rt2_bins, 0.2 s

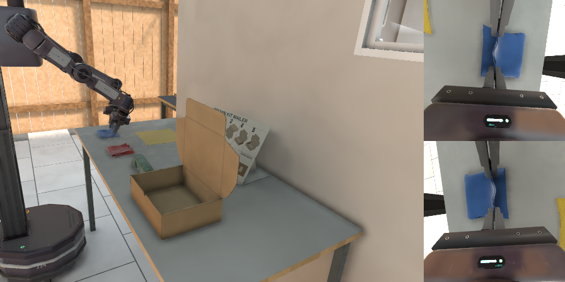R 489 -18 840, -29 37 -88, 95 7 -29, 3. L 483 72 840, -25 -41 -88, -95 -6 29, 3. Base. Camera 146 -1863 1461, 46 82 -34, 88 -47 6

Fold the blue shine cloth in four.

0 128 128 128 128 128 128 255 127 128 128 128 128 128 254 128 128 128
